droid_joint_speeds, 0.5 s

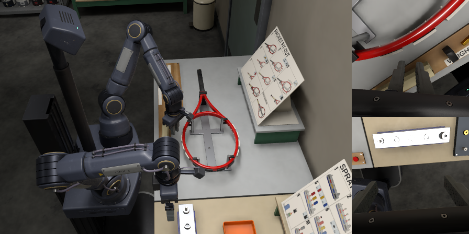R joints -46 -14 -43 88 -30 102 -3, 307 -387 345, 0 0 -100, 0 -100 0, 110. L joints 19 28 45 125 -49 55 18, 341 133 74, 0 1 -100, -67 -74 -1, 17. Torso joints 522. Base. Camera 322 -901 1231, 2 70 -72, 100 -5 -3

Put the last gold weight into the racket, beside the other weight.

[0.00, -0.01, 0.00, 0.01, 0.00, 0.00, 0.01, 0.00, -0.62, 0.57, 0.09, -0.07, -0.33, 0.10, -0.07, 0.84, 0.002, 0.000, 0.000, 0.000]
